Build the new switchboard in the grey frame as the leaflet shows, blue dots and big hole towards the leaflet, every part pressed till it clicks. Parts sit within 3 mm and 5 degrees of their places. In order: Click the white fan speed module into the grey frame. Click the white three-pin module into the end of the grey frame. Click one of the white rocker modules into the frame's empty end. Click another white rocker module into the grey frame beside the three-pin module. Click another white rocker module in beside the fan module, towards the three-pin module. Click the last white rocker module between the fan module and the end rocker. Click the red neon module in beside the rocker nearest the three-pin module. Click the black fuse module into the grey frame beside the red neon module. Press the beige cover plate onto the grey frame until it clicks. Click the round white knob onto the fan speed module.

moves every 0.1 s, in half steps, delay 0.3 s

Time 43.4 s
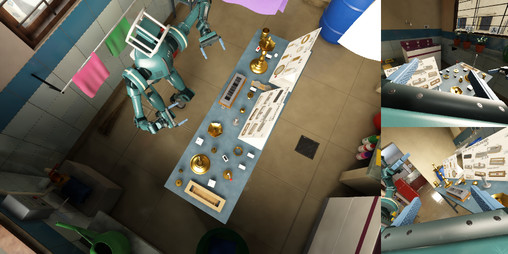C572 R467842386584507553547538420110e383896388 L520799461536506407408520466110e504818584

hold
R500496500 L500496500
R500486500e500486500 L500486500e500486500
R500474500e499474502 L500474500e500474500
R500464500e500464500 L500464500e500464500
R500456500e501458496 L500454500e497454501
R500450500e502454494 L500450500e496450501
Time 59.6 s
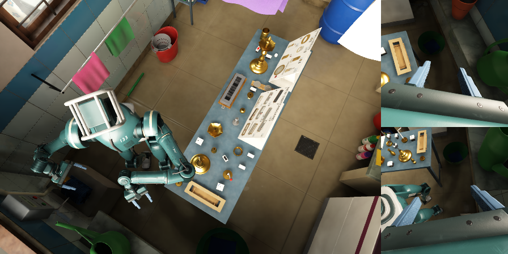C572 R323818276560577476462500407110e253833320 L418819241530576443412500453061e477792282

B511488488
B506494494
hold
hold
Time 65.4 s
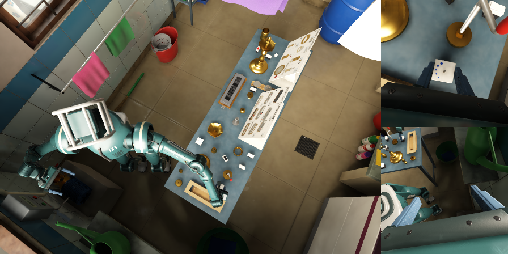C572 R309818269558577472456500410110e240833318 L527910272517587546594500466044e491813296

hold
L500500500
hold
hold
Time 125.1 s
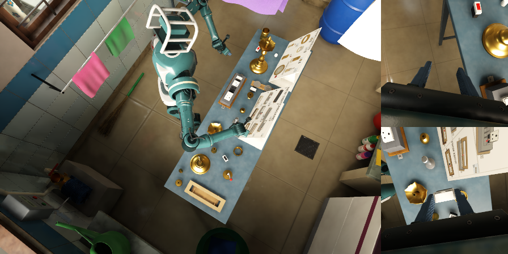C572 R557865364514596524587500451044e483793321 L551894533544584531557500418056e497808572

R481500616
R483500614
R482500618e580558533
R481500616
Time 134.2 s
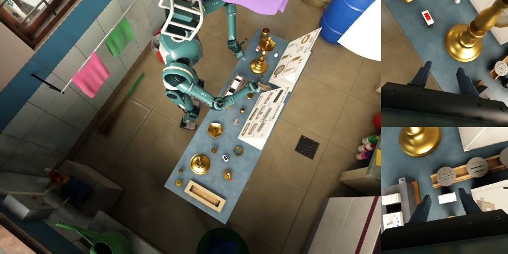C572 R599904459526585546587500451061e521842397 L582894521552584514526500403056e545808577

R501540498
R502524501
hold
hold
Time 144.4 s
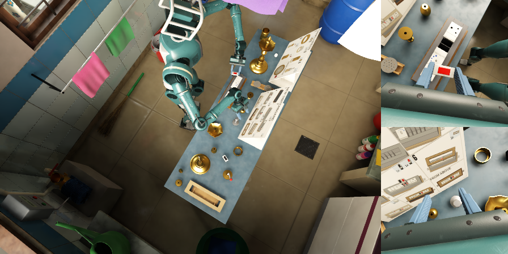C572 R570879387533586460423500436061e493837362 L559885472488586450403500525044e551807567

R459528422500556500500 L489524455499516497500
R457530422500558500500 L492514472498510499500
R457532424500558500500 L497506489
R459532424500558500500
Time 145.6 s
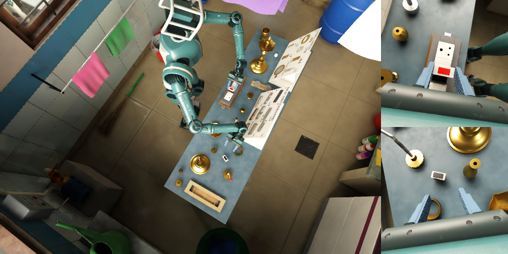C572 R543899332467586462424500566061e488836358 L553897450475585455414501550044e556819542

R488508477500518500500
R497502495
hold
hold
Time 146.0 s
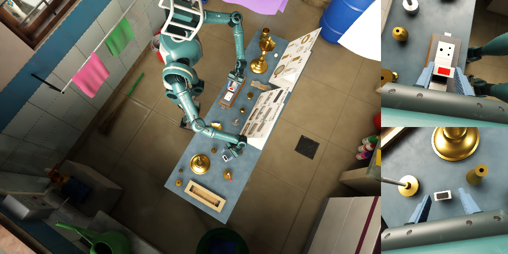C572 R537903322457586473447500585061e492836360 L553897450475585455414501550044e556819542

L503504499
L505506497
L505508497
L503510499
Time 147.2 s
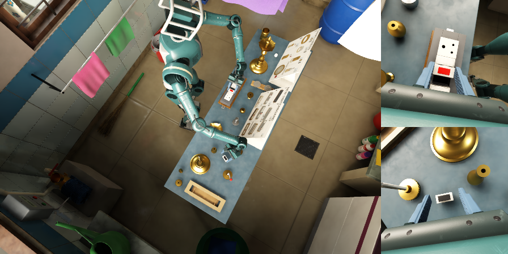C572 R537904321456586474449500586061e493836360 L554905449474585455414501550044e555824540

L499522502503500499500
hold
L499510502
L499500502
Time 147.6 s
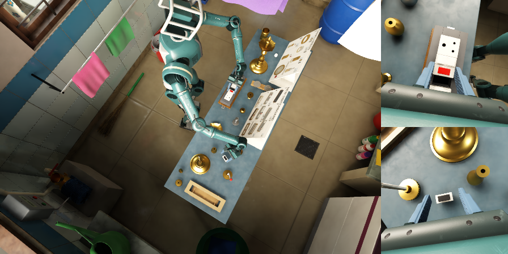C572 R536903321457586474449500586061e493836360 L554907449474585454414501550044e554826540

hold
L500498500
hold
hold
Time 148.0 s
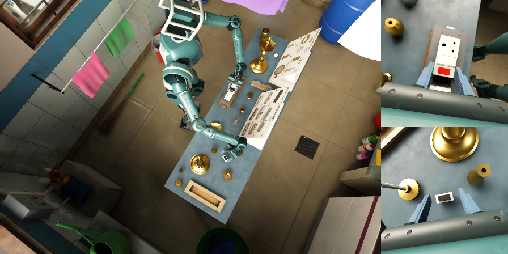C572 R537904321456586474449500586061e493836360 L554907449474585454414501550044e554826540

R502512494
R503526490
R502532494
R501532498
R500526500
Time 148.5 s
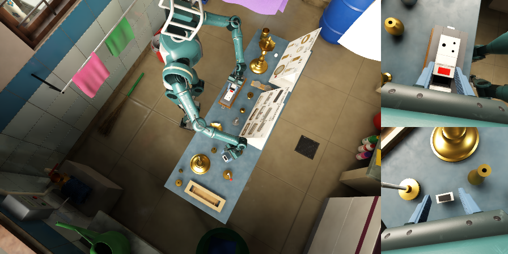C572 R537905320456586474449500586061e493836361 L554907449475585455414501550044e554825540

R500516500
R500508500
R500502500
hold
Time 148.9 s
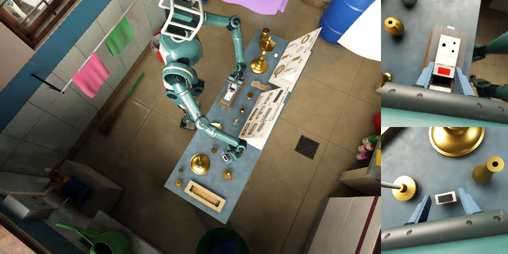C572 R537912320456586474449500586061e498838365 L554907449475586455414501550044e554825540

R500500500500502500479 L499498502500500500512
hold
hold
hold
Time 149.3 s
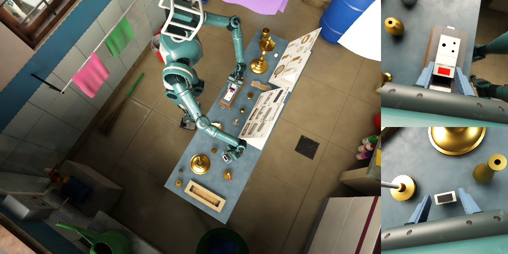C572 R537912320456586474449500586061e498838365 L554907449475586455414501550044e554825540

hold
hold
R500496500500500500494 L500498500
R500472500 L500480500
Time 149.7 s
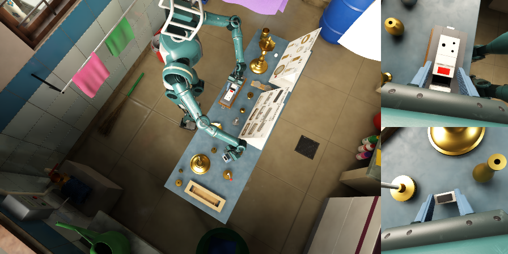C572 R537912320456586474450500586044e498838365 L554907450475586455414501550056e554825540

R500450500 L500464500
R498460499 L500470500
R499488502500500500500
hold
hold
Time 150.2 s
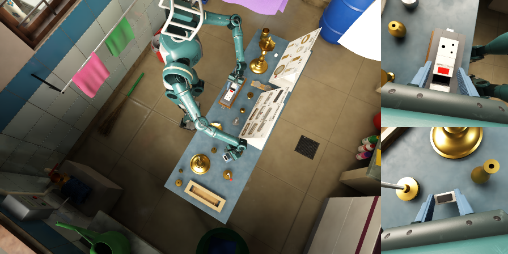C572 R537905319456586474449500586044e494836361 L554902450475586455413501550056e555822541

R505490518500482500500 L513496525500486500500
R510478536500464500500 L528490553500470500500
R511472552500454500500 L536486574499460502500
R513470560502448501500 L541486584499456502500e486468586
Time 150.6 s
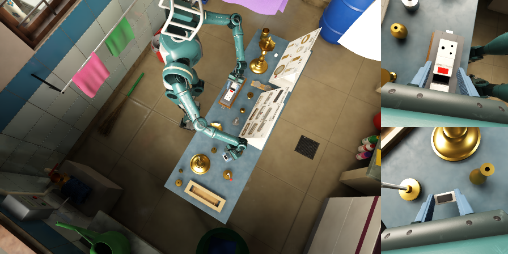C572 R537905320456586474449500586044e494836361 L554901450475586455413501550056e555822541

R514468563502444501500 L544486589498454499500e483462583
R515468565500442500500 L544486589498452499500e475468582
R515468565500444500500 L542486588499452502500e467478580
R517468566501444503500 L544486587499454502500e465480571
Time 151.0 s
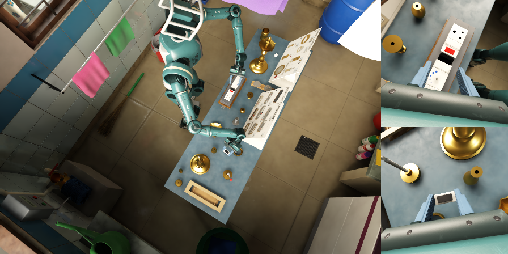C572 R540899330468586461424501565044e484835356 L561898464488585449403501524056e553816557

R518468564501444503500 L537488570500462500500
R519468567500442500500 L527492554500472500500
R517468566500444500500 L512496529500486500500
R516468570502444501500
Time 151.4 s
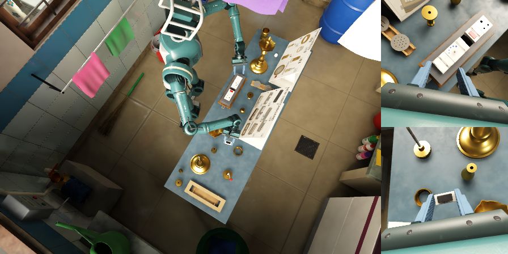C572 R543892345487586451403500526044e478831353 L571895484507585447401501488056e546810574

R518470570502444501500
R518472570500444500500
R517476572500444500500
R516480576500444500500
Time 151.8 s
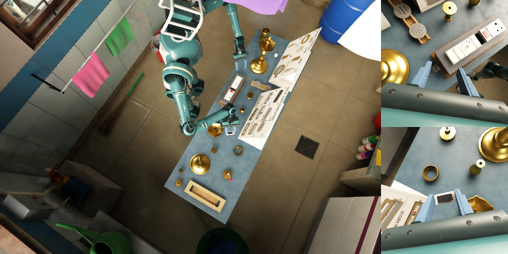C572 R546884361509586450402500482044e476829351 L574894492514585449403501475056e543809580

R516486578502444501500
R517492581502444501500
R517500579500444500500
R515504580500444500500
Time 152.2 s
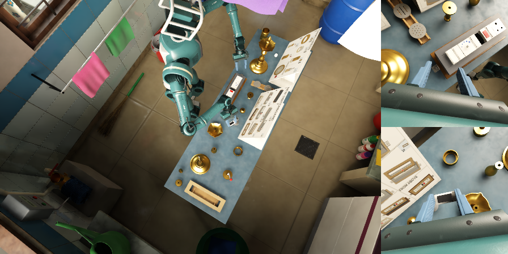C572 R550879377529586458419499442044e477828351 L574894492514585449403501475056e543809580

R514510582502444501500
R513516579502444501500
R512522581502442501500
R511524579501444498500e518508510
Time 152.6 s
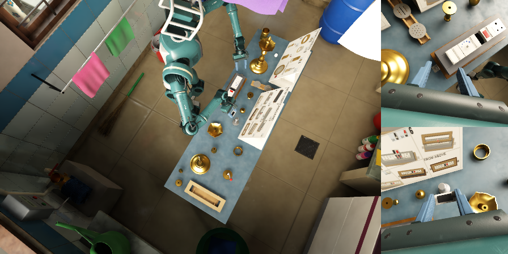C572 R553878395544586474451499413044e480830352 L574894492514585449403501475056e543809580

R511524581501444498500
R509524578502444501500
R507526578501442503500
R507526580500442500500
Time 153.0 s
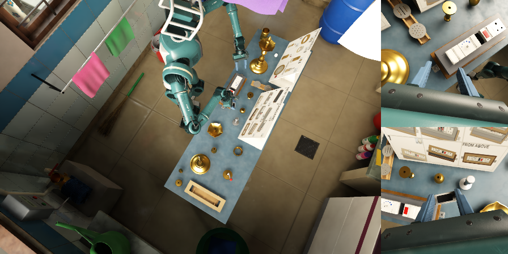C572 R556883413551586496493499400044e483833355 L574894492514585449403501475056e543809580

R507526578500444500500
R507526578502442501500
R505524577502442501500
R504524575500446500500e547502529
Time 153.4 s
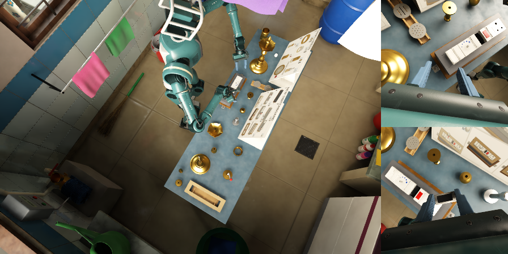C572 R558889433546586520541499409044e491837360 L574894492514585449403501475056e543809580

R502522568500452500500
R502518553500458500500
R501512536500472500500
R500506521500484500500
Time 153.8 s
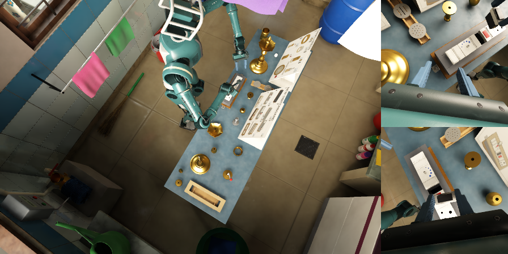C572 R559895450533586538575500434044e501838367 L574894492514585449403501475056e543809580

R500502508
hold
hold
hold
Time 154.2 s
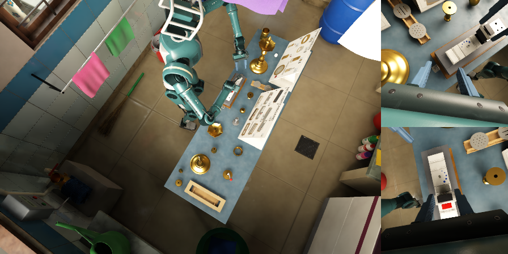C572 R559897457526587543586500449044e505838370 L574894492514585449403501475056e543809580

hold
R497502501500498500500
R495504503
R496506501
R497510501
R500516500
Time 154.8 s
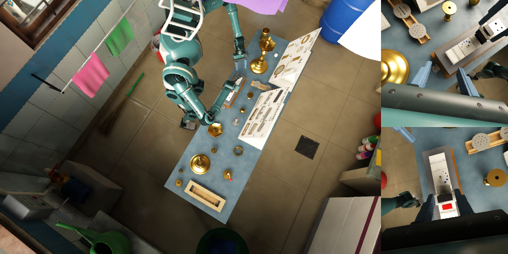C572 R559897457526587543586500450044e505838370 L574894492514585449403501475056e543809580

R500522500
R500526500
R500528500
R498530499
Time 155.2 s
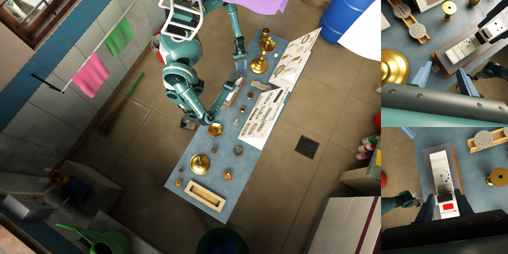C572 R558900457525587543587500450044e504840371 L574894492514585449403501475056e543809580

R498532499
R498530499
R498526499 L502502501
hold
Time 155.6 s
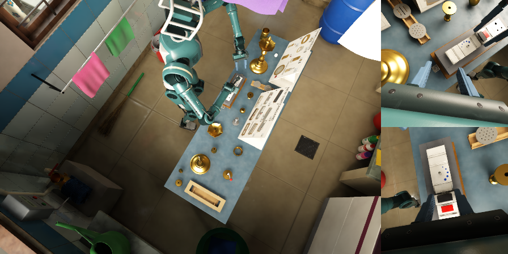C572 R558905457526586544587499450044e504841372 L574894492514585449403501475056e543809580

hold
R498512499
R498502499
R498500499
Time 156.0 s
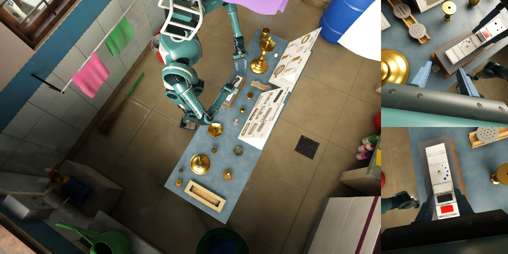C572 R558906457526586544587499450044e503842372 L574894492514585449403501475056e543809580

hold
hold
hold
R498500499499500502512
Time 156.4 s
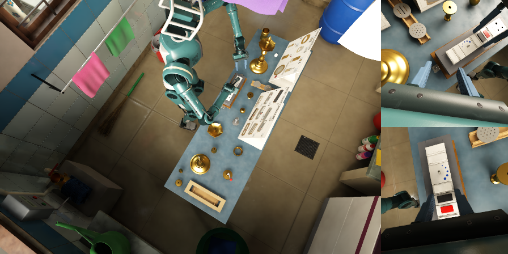C572 R558906457526586544587499450044e504842372 L575894492514585449403501475056e543809580

hold
hold
hold
R502496501
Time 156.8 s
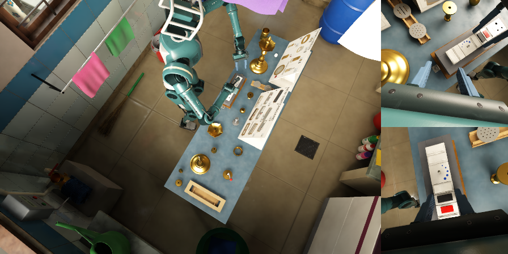C572 R558906457525586544587500450050e504842372 L575894492514585449403501475056e543809580

R502478501
R498460493
R485458460501502498500
R472466427503504499540e452460437
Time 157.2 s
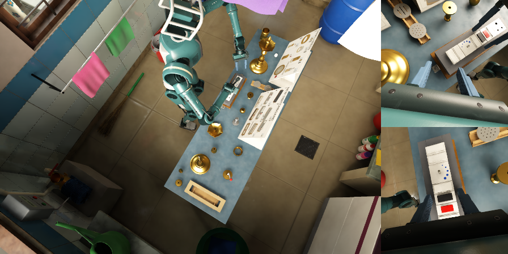C572 R558905457525587543587500450056e504842372 L575894492514585449403501475056e543809580

R463478409502506501540e437454432
R463486405500506500540
R463490405501504498540
R461494402503504499534
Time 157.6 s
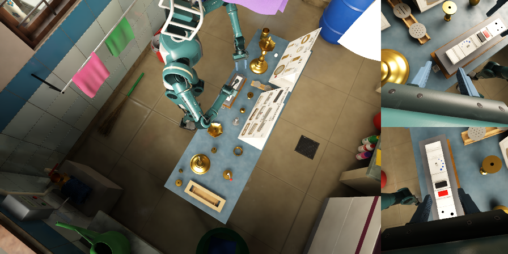C572 R553897443527586543585500447067e495833360 L574894492514585449403501475056e543809580

R461494402502504501500
R464492407502504501500
R470494422500504500500
R478496443500504500500
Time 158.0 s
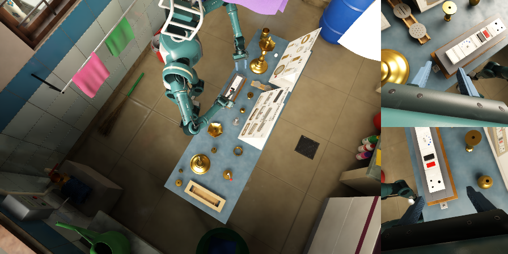C572 R545895422529585543583500444103e477823349 L574894492514585449403501475056e543809580

R489498469
R497500491
hold
hold
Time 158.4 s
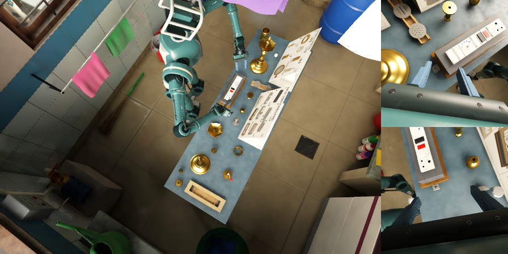C572 R540894409531585543582500442110e468816346 L574894492514585449403501475056e543809580

B499498500
B498494500
B496488500
B494482500
B491477500
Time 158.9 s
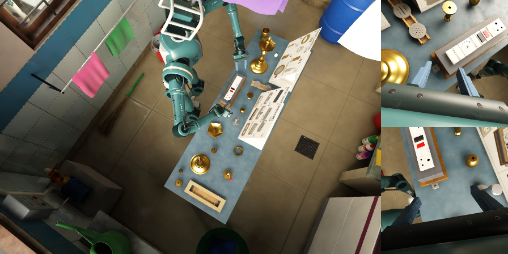C572 R539894408530585543582500442110e467815344 L574894491514585449403501475056e542809579

B490473500
B489469501
B488467501
B487466500
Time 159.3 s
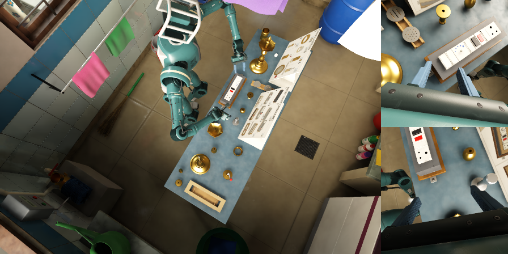C572 R536894402530585543582500442110e463815339 L571894485514585449403501475056e539809573

B488466500
B489467500
B489470500
B490473500
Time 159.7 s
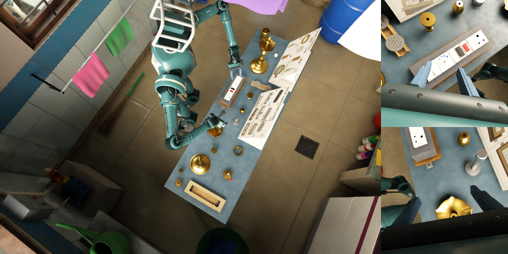C572 R528894388530585543582500442110e456815325 L563894471514585449403501475056e531809560

B492477500
B494483500
B495488500
B497494500
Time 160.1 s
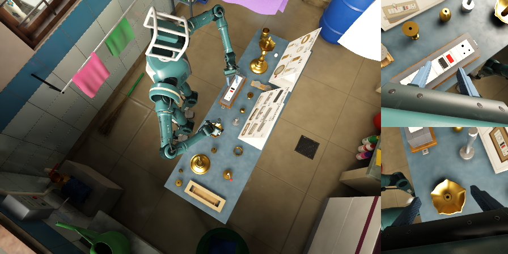C572 R521894375530585543582500442110e449815312 L556894459514585449403501475056e524809547

hold
hold
hold
hold
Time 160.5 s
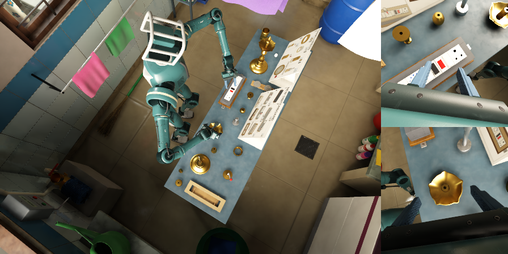C572 R517894370530585543582500442110e445815307 L552894453514585449403501475056e521809542

R497496497500502500500
R482476484500510500500
R462454467500518500500
R439448448500526500500
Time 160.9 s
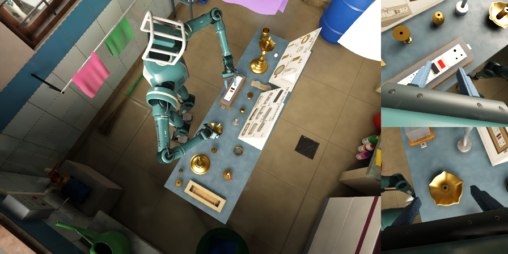C572 R518894370530585543582500442110e446815307 L553894454514585449403501475056e521809542

R424452435500532500500
R417456428500532500500
R416460428500532500500
R414460427500532500500e406400548
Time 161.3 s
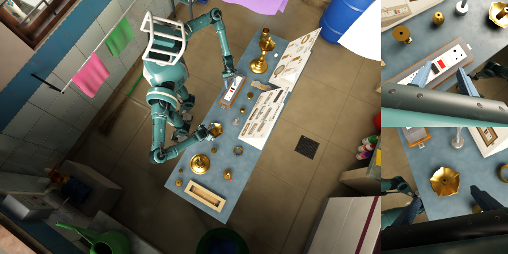C572 R510886363536585538574500432110e434805306 L553894454514585449403501475056e521809542

R414460427500532500500e408408561
R414462425500532500500e410426573
R418464420499532502500e404456581
R429468411499532502500
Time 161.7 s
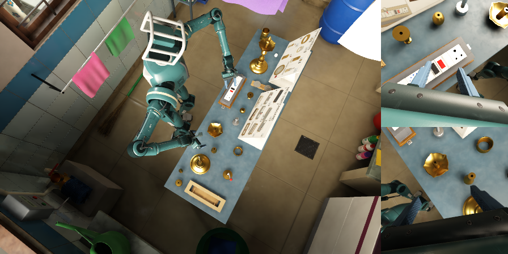C572 R491876347544585528554500416110e411782313 L553894454514585449403501475056e521809542

R445478401500532500500
R476496390500532500500
R508512385500530500500
R537524388500532500500
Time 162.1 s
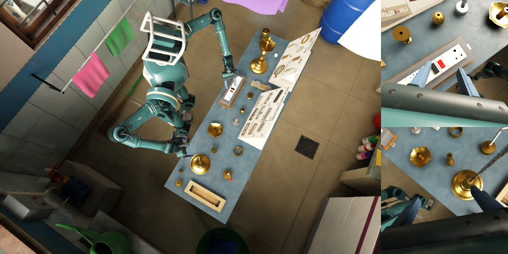C572 R472867326550585514528499404110e387772332 L552894454514585449403501475056e521809542

R554532393500534500500
R561536397499532502500
R563538398497532501500
R563538398498534499500
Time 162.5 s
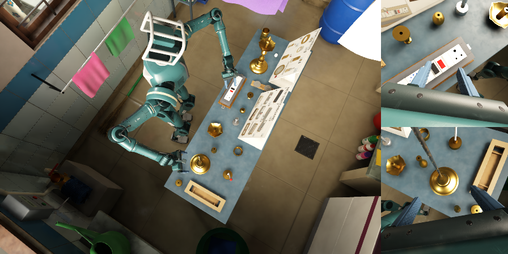C572 R475870301553585502504500400110e395777323 L552894454514585449403501475056e521809542

R562538402498534499500
R560540401498534499500
R559542405498532499500
R551544417500530500500
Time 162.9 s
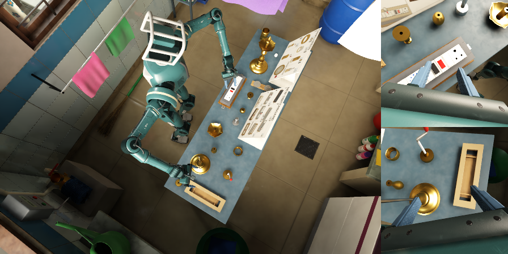C572 R487878281551585491482500402110e408782314 L553894454514585449403501475056e521809542

R538544437500524500500
R523536461498516499500
R512526481498510499500
R504514493
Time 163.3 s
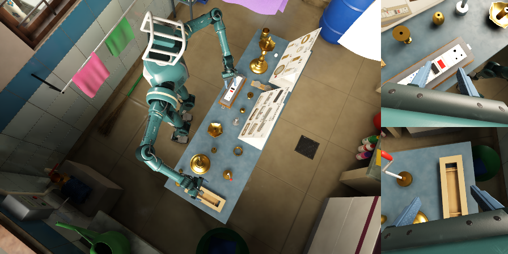C572 R500886261548585479459500409110e424795307 L553894454514585449403501475056e521809542

hold
hold
hold
hold
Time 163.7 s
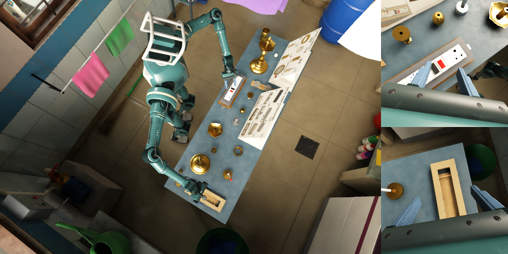C572 R503892255546585475452500412110e429801306 L553894454514585449403501475056e521809542

R498524499
R496548501500502500500
R496558501
R496556499
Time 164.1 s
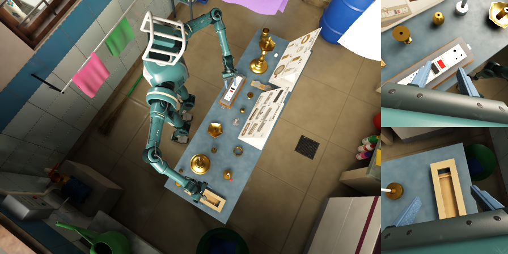C572 R503894255546585474452500413110e430802306 L552894454514585449403501475056e521809542

R496554499
R496552499500502500500
R496548501
R498538499
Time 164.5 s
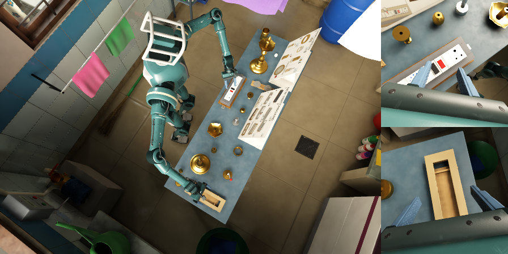C572 R502905255546585474451500413110e433808306 L552894454514585449403501475056e521809542

R500526500
R500516500
hold
R500502500
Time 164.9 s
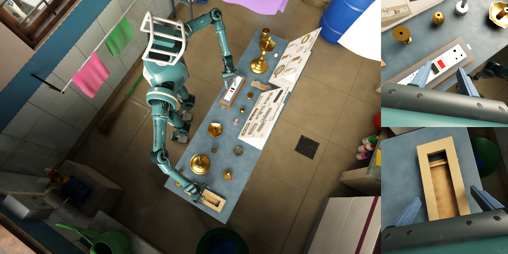C572 R502915255546585474450500413110e437815307 L552894454514585449403501475056e521809542

R500500500500500500474
hold
hold
hold
